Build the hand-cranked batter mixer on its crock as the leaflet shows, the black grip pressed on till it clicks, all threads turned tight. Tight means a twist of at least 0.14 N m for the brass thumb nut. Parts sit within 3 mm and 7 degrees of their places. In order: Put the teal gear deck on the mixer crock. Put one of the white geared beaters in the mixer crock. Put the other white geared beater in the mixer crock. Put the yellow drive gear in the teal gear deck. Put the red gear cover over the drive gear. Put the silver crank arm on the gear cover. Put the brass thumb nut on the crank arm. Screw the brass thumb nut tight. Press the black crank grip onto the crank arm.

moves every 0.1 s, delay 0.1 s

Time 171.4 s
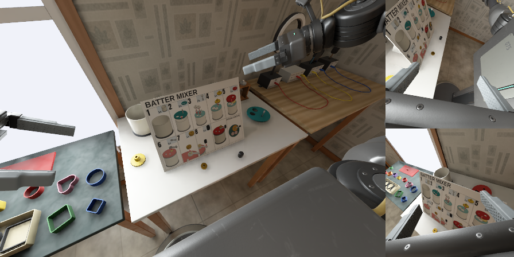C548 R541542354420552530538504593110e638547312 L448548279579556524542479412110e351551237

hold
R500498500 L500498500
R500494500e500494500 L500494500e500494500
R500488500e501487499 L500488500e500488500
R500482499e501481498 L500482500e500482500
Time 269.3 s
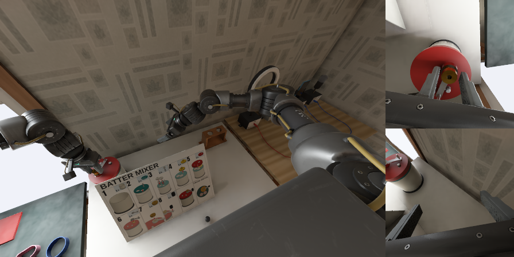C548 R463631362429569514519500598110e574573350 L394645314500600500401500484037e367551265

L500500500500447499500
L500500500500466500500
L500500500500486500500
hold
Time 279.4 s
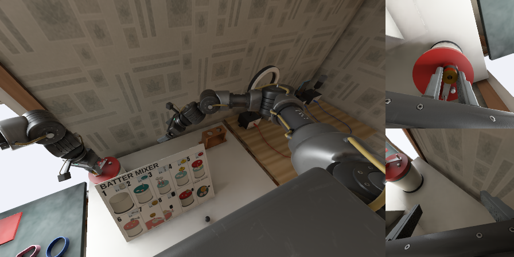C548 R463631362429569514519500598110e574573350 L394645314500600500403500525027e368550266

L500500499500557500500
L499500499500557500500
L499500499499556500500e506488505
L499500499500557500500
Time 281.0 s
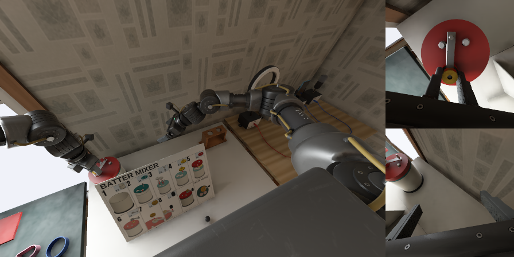C548 R463630362429569514519500598110e574573350 L394645314500600500592500462027e371540269

L500500499500556500500e500500500
L500500499500558500500e500500500
L500500500500557500500
L500500500500557500500
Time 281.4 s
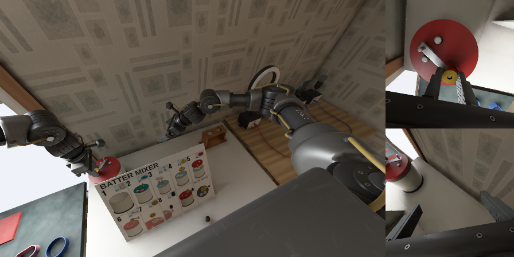C548 R463630362429569514519500598110e574573350 L394645314500600500536500407027e371540269

L500500499500558500500
L500500499500557500500
L500500499500545500500
L500500499500523500500
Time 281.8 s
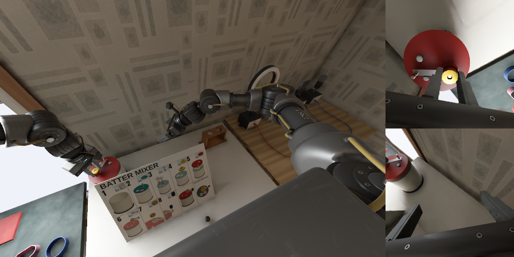C548 R463630362429569514519500598110e574573350 L394645314500600500456500410027e373537270

hold
hold
L500500499500500500510
hold
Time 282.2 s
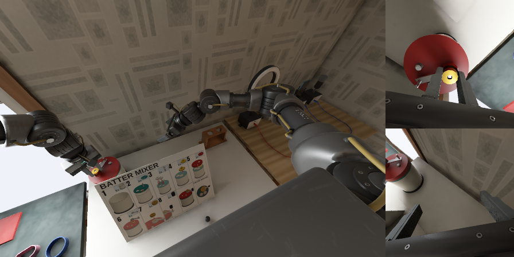C548 R463630362429569514519500598110e574573350 L394645314500600500439500421027e374536271

hold
hold
L500499500500496500500
L500499500500479500500
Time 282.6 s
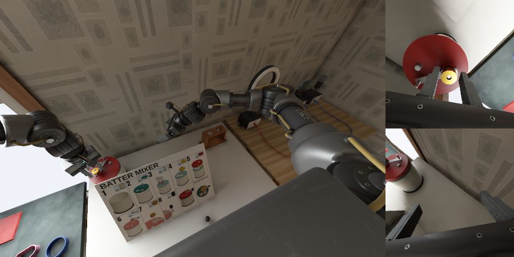C548 R463630362429569514519500598110e574573350 L394645314500600500439500421037e374536271

L500500500500460500500
L500500500500450500500
L500500500500447500500e495509497
L500500500500447500500
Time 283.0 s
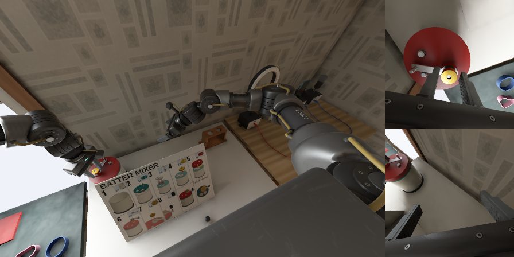C548 R463630362429569514519500598110e574573350 L394645314500600500491500400037e372539269

L500500500500447500500
L500500500500447500500
L500500500500447501500
L500500500500448501500e496507497
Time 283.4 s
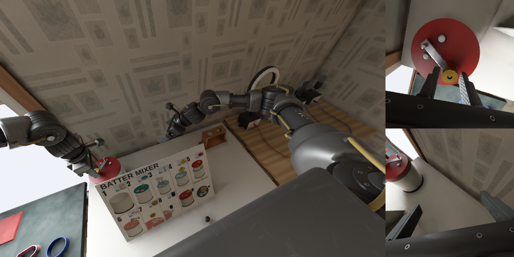C548 R463631362429569514519500598110e574573350 L394646314500600500563500422037e370544268

L500500500500447500500
L500500500500447500500
L500500500500447500500
L500500500500447500500
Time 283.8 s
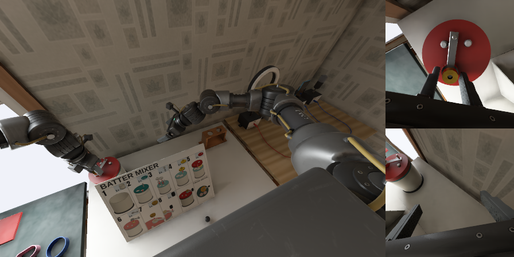C548 R463631362429569514519500598110e574573350 L394645314500600500599500487037e368548267

L500500500500447500500e498506498
L500500500500447500500
L501499500500448501500
L500500499500447501500e500501500
